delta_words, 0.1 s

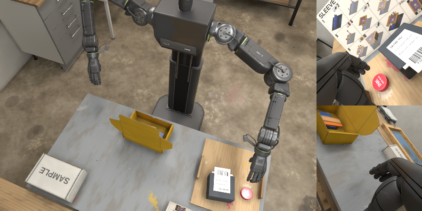R -345 1063 852, 0 100 -1, 8 -1 -100, 81, tips 12 -11 103, 18 89 104, 3 89 105, -10 90 102, -24 87 86. L 409 1103 329, 0 100 0, 25 0 97, 80, tips 13 7 104, 18 -85 105, 4 -86 105, -11 -85 102, -24 -85 87. Base. Camera 2109, -1 85 53, 100 1 0

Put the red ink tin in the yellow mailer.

R right 3 down 1 near 9 tipaway 1 close 1t500500500i500499500m500500500r500500500l500500500 L right 2 down 7 near 8 tipaway 0 close 1t500500500m500500500r500500500l500500500 B528518501
